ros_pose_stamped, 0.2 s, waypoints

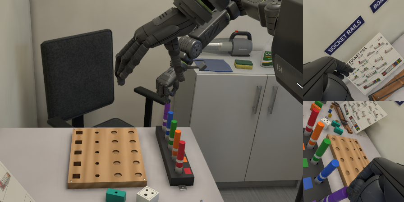R 368 -332 150, 0 0 -100, 82 57 0, 0, tips 18 37 67, 15 40 105, 5 36 63, -8 34 56, -19 32 50. L 529 265 487, 0 0 -100, -100 0 0, 81, tips 13 10 103, 18 -89 104, 3 -90 105, -11 -90 102, -24 -88 86. Base. Camera 621 836 720, -15 -89 -43, -99 13 7
right_pose: {position: {x: 0.3677, y: -0.3316, z: 0.1503}, orientation: {x: -0.462, y: -0.887, z: -0.001, w: 0.001}}
right_gripper: {position: 0.0000}
right_thumb: {thumb_x: 0.0180, thumb_y: 0.0370, thumb_z: 0.0674}
right_index: {index_x: 0.0146, index_y: 0.0402, index_z: 0.1046}
right_middle: {middle_x: 0.0049, middle_y: 0.0364, middle_z: 0.0625}
right_ring: {ring_x: -0.0082, ring_y: 0.0337, ring_z: 0.0557}
right_little: {little_x: -0.0186, little_y: 0.0324, little_z: 0.0501}
left_pose: {position: {x: 0.5285, y: 0.2650, z: 0.4866}, orientation: {x: 0.707, y: -0.707, z: -0.001, w: 0.001}}
left_gripper: {position: 0.0806}
left_thumb: {thumb_x: 0.0126, thumb_y: 0.0103, thumb_z: 0.1033}
left_index: {index_x: 0.0178, index_y: -0.0890, index_z: 0.1043}
left_middle: {middle_x: 0.0034, middle_y: -0.0895, middle_z: 0.1052}
left_ring: {ring_x: -0.0106, ring_y: -0.0901, ring_z: 0.1021}
left_little: {little_x: -0.0237, little_y: -0.0879, little_z: 0.0857}
base: {forward: 0.0000, left: 0.0000, turn_left: 0.000}

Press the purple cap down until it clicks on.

right_pose: {position: {x: 0.3698, y: -0.3296, z: 0.1389}, orientation: {x: -0.462, y: -0.887, z: 0.000, w: 0.001}}
right_thumb: {thumb_x: 0.0176, thumb_y: 0.0372, thumb_z: 0.0674}
right_index: {index_x: 0.0146, index_y: 0.0402, index_z: 0.1050}
right_middle: {middle_x: 0.0053, middle_y: 0.0366, middle_z: 0.0630}
right_ring: {ring_x: -0.0082, ring_y: 0.0337, ring_z: 0.0556}
right_little: {little_x: -0.0185, little_y: 0.0323, little_z: 0.0504}
left_pose: {position: {x: 0.5284, y: 0.2656, z: 0.4864}, orientation: {x: 0.707, y: -0.707, z: 0.000, w: 0.001}}
base: {forward: 0.0000, left: 0.0001, turn_left: 0.000}
